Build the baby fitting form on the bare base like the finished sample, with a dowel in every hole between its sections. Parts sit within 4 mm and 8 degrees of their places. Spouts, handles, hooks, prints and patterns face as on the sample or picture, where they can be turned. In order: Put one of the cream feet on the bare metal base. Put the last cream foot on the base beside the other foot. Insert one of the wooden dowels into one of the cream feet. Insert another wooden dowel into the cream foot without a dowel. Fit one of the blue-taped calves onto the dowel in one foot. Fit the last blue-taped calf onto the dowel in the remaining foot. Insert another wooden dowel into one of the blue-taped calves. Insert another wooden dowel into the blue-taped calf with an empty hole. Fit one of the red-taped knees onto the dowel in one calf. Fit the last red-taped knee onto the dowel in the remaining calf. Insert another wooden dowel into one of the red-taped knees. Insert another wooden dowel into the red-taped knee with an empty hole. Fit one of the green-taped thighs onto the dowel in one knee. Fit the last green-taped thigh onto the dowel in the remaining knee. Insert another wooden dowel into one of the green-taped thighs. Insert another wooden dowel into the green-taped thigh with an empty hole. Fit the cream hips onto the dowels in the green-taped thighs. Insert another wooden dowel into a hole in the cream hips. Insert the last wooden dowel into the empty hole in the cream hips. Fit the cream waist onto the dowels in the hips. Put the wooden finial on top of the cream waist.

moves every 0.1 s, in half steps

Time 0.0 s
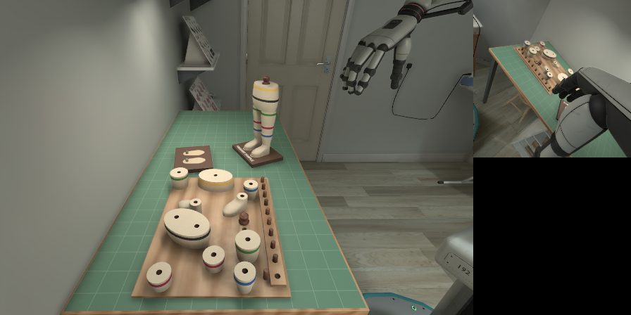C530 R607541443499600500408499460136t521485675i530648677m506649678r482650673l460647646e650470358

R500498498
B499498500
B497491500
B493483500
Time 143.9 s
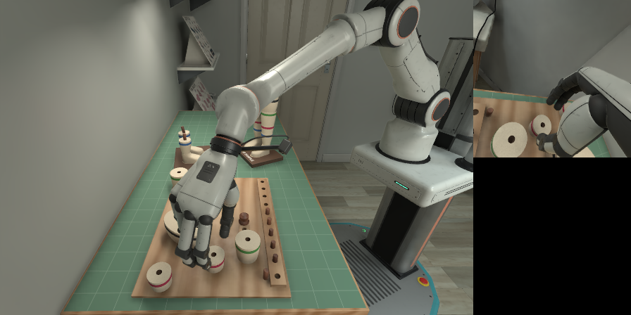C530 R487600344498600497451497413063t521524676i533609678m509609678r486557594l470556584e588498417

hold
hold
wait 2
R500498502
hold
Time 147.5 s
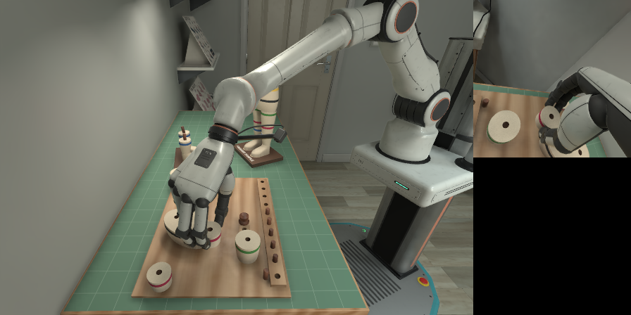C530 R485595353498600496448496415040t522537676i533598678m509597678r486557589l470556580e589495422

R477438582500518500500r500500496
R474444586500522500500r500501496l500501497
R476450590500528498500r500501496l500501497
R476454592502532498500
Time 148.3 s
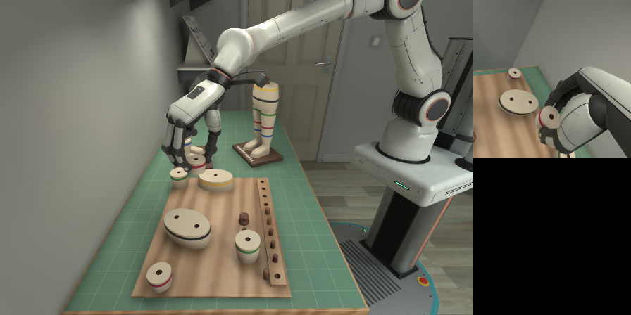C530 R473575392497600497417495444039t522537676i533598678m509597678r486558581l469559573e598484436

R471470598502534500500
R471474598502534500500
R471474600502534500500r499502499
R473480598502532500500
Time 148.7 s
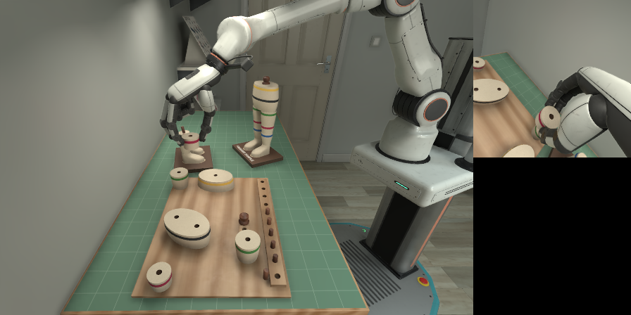C530 R467569414497600497406496467039t522537676i533598678m509597678r486560580l469559572e599482441

R471482600502532500500
R471486600502532500500
R471490600504530500500
R471492600504528500500
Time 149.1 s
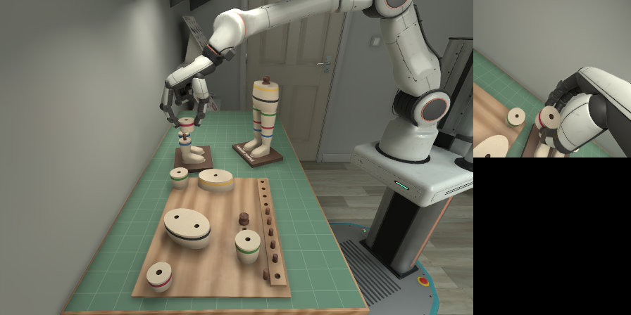C530 R461566436497600499400497491039t522537676i533598678m509597678r485561580l469559572e597483445

R474494592502522502500
R476498584502516502500
R482500565502510500500
R488502541502506500500
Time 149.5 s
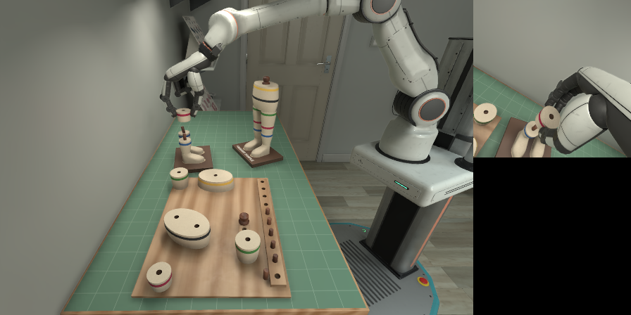C530 R455566454497600499400497504039t522537676i533598678m509597678r485561580l469559572e593486450

R494500520
hold
hold
hold
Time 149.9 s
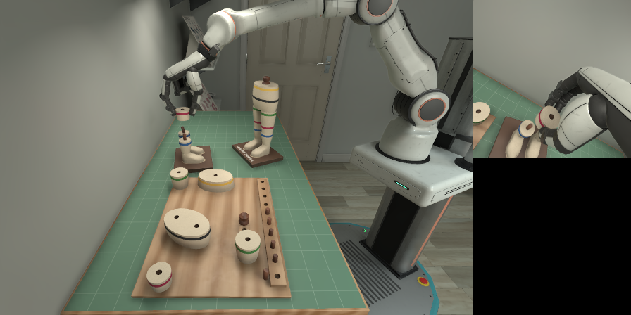C530 R454566457496600500400496505039t522537676i533598678m509597678r485561580l469559572e592487451

hold
R504498498
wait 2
R502498498
hold
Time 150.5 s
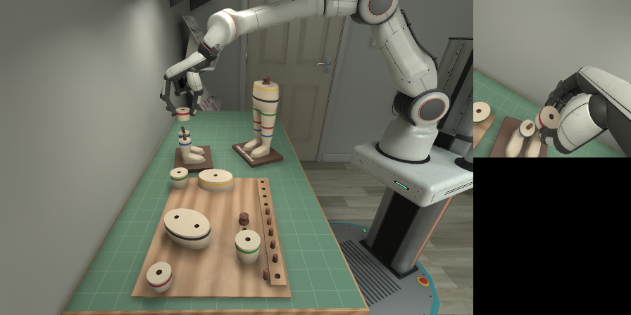C530 R455566457496600500400496505039t522537676i533598678m509597678r485561580l469559572e593487451

hold
R502510496
R501524492
R501540490
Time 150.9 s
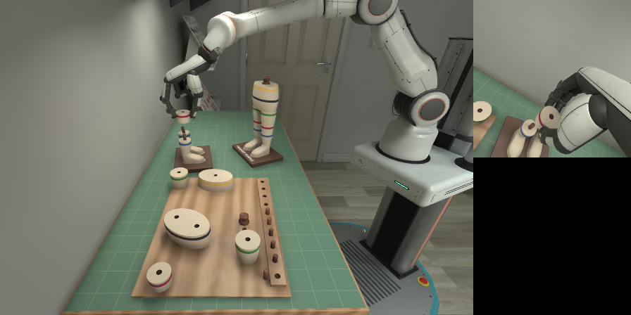C530 R454569456496600500400496505039t522537676i533598678m509597678r485561580l469559572e592487450

R501546492498500502500
R502542496
R502530500
R502514500
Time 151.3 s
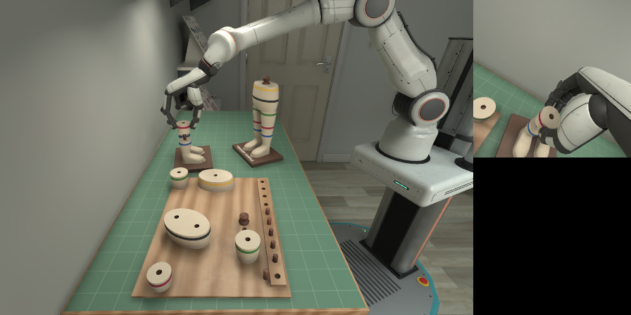C530 R454578455496600499400496505039t522537676i533598678m509597678r485561580l469559572e590489450

hold
hold
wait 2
R502500498
R502502498
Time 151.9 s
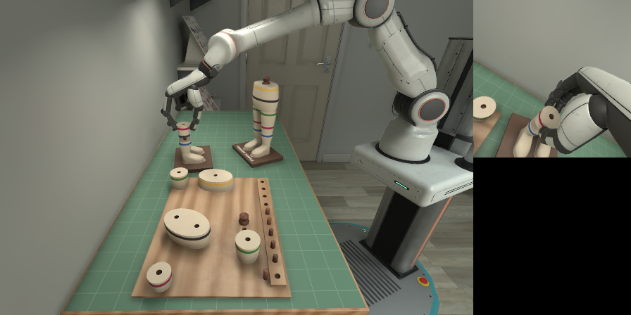C530 R454579455495600499400496505039t522537676i533598678m509597678r485561580l469559572e590489450

R502506498
R502508500
R502508500
R504508500
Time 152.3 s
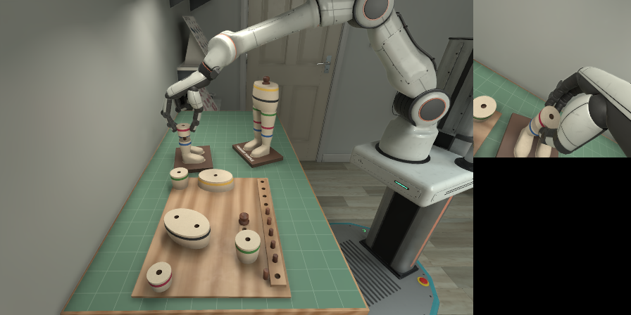C530 R454580454495600499400495505039t522537676i533598678m509597678r485561580l469559572e590489450

R502498500
hold
hold
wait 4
R504500500
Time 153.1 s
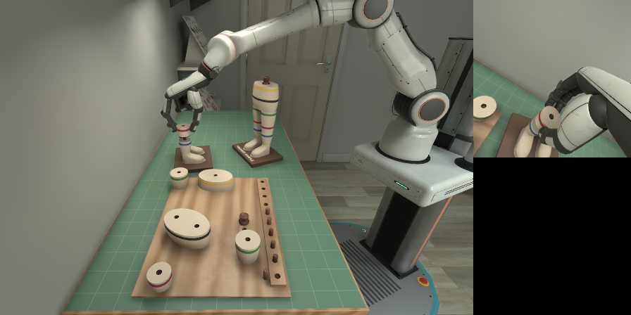C530 R454580455496600499400496505039t522536676i533598678m509597678r485561580l469559572e590489450

R504506500
R504510500
R502514500
R502518502
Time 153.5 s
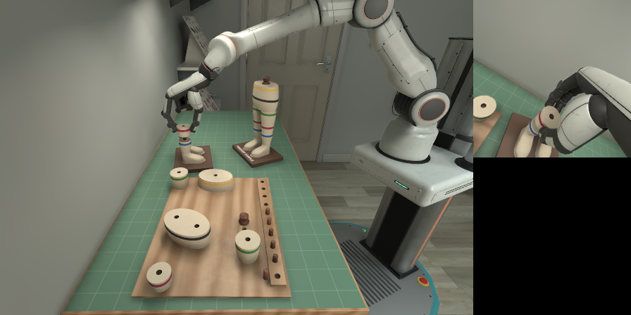C530 R454581455495600499400495505039t522537676i533598677m509597678r485561580l469559572e590489450

R504520502
R504520500
R504520500
R504520500
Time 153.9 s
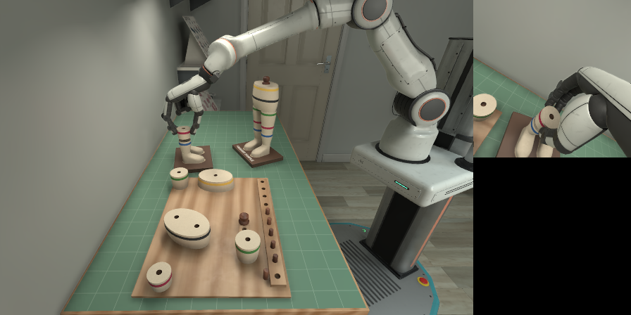C530 R454583455495600499400495505039t522537676i533598677m509597678r485561580l469559572e589490450

R504520500
R506522501
R506526501
R508528501
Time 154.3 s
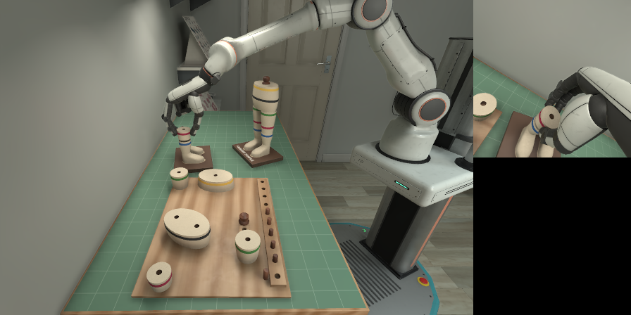C530 R454584455494600499400494505039t522537676i533597677m509597677r485561580l469559572e589490450

R508534501
R508536501
R508538501
R508540499
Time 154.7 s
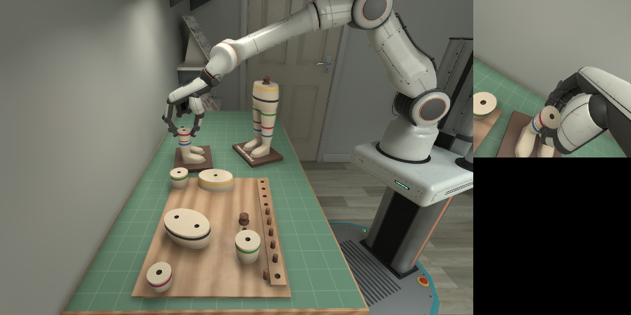C530 R454585455494600499400494505039t522537676i533597677m509596677r485561580l469559572e589490451

R510542499
R500500500500500500500
R500498500500500498500
hold
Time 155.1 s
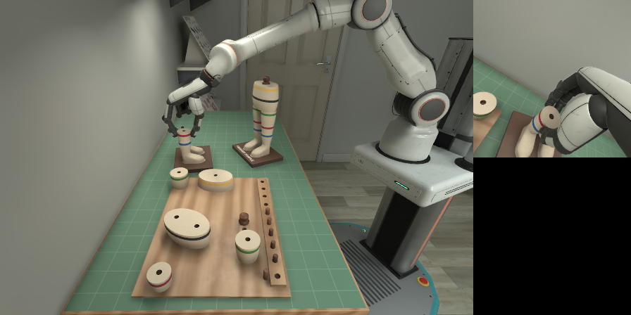C530 R454585455494600499400494505039t522536676i533598677m509597677r485561580l469559572e589490451

hold
hold
hold
R502498500
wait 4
R504500500t501510498i500496499m500495499
R504500498498500498500t500501500i500499500m500499500
Rt500499500i500501500m500501500
